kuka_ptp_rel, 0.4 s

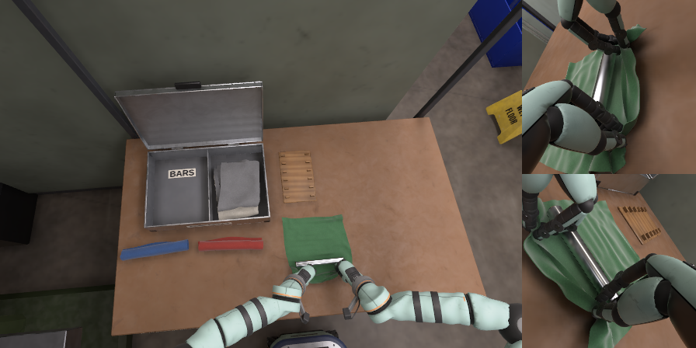R joints 95 47 -99 110 62 -66 107, 505 -56 881, 0 0 -100, 96 28 0, 0, tips 14 36 105, 18 47 105, 2 39 105. L joints 86 51 -92 104 70 -41 50, 504 59 863, 0 1 -100, -66 75 0, 0, tips 12 -33 105, 18 -44 106, 4 -45 106. Torso joints 236. Base. Camera 491 205 1891, 34 -4 -94, -9 -100 0

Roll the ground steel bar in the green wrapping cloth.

R: PTP_REL {A1 0.43, A2 0.24, A3 0.10, A4 0.13, A5 0.54, A6 -0.02, A7 -0.26}
L: PTP_REL {A1 1.45, A2 0.23, A3 -0.95, A4 0.44, A5 -0.17, A6 0.05, A7 2.02}
